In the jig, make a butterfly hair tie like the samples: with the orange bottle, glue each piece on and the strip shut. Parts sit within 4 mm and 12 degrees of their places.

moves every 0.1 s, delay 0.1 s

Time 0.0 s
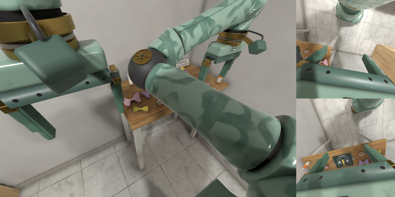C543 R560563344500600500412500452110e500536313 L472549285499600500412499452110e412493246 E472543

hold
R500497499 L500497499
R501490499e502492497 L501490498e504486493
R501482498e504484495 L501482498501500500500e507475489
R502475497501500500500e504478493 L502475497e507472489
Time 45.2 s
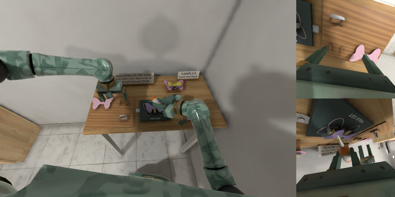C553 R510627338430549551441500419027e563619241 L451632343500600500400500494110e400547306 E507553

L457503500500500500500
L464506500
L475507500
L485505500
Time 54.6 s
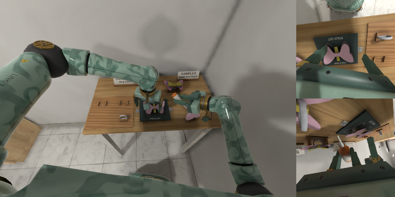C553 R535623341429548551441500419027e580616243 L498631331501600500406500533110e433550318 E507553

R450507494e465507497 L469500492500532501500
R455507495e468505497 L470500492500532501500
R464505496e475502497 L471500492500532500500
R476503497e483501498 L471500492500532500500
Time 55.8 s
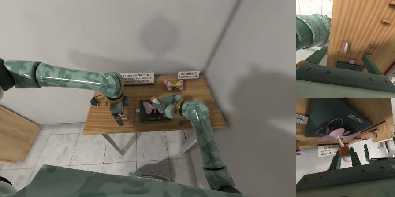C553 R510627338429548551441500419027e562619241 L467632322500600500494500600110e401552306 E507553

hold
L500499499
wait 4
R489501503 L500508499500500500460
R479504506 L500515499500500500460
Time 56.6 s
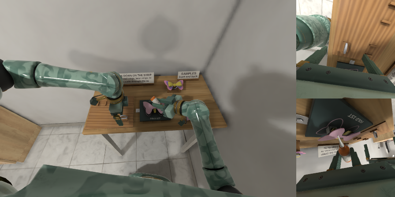C553 R510627338429548551441500419027e562619241 L467631322500600500494500600110e400552306 E507553

R475505507 L500516499500500500460
R476504506 L500512500500500500460
R480504505 L500507499500500500464
R484504504e487498503
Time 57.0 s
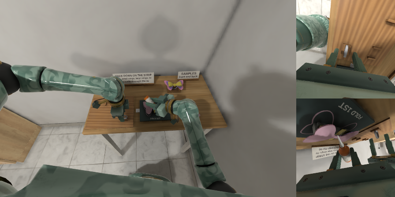C553 R500629341429549551441500419027e556618244 L467638322500600500494500600030e401556306 E507553

R491506502e491499500
R497506500
R501504499
hold
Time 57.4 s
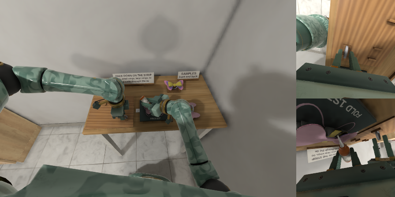C553 R496631342429548551441500419027e552617244 L467638322500600500494500600022e401556306 E507553

hold
hold
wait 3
R499494504 L500500500500500500497
R499490508
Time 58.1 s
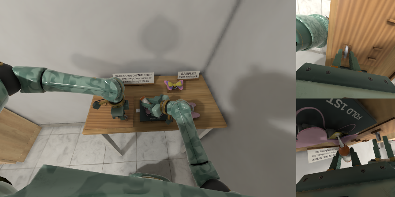C553 R496632342429548551441500419027e552617244 L467638322500600500494500600022e401556306 E507553

R499492512 L500500500500500500497
R499497515
R499502511 L500499499500500500497
R500505505
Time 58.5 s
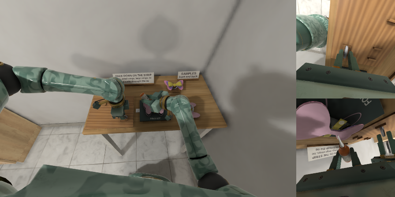C553 R495629347429549551441500419027e552616250 L467638322500600500494500600017e401556306 E507553

R500503501501500500500 L500499500501500500497
hold
R500500499 L500500500500500500497
hold
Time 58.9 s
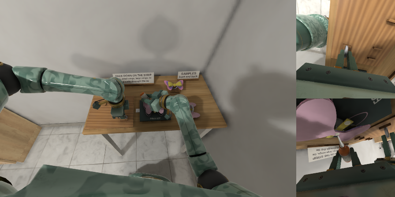C553 R495631348429548552441500419027e552616251 L467638322500600500494500600011e401556306 E507553

hold
L500500499500500500497
hold
hold
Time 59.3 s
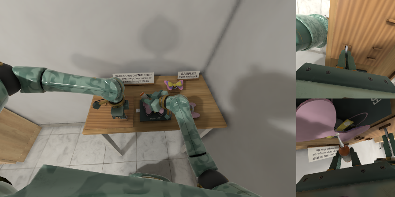C553 R495631348429548552441500419027e552616250 L467638322500600500494500600004e401556306 E507553

hold
R500496504
R500493509 L500500500500500500508
R499495512
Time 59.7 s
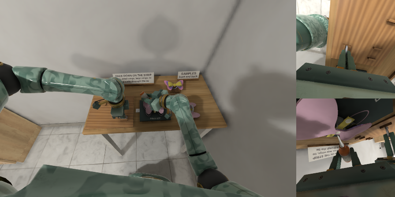C553 R495630350429548552441500419027e552615251 L467638322500600500494500600004e401556306 E507553

R499499513
R499502510 L500500500500500500508
R500505506
R500506502 L500500499500500500508
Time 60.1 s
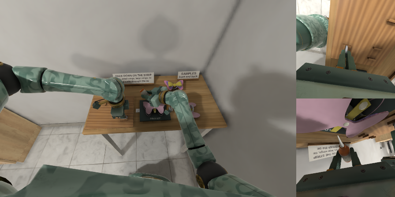C553 R495630354429548551441500419027e552613256 L467638322500600500494500600005e401556306 E507553

R500506500
hold
hold
hold
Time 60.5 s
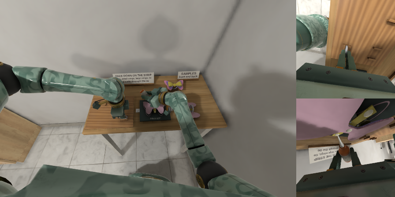C553 R495632355429548552441500419027e552613256 L467638322500600500494500600005e401556306 E507553

hold
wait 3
R500488499e497499501
R502476499e497499502 L500497500
R509470498504501495500e501500500 L500482500
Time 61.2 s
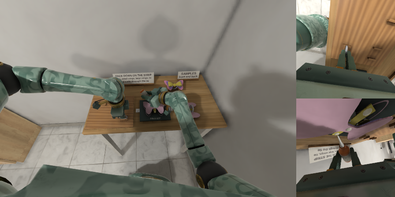C553 R495630355429548552441500419027e551613256 L467638322500600500494500600005e401556306 E507553

R519471496508503488500 L503467501
R534482493514505478500 L518466505
R545492491518507471500 L534476510
R551496491520508468500e517511472 L545488515
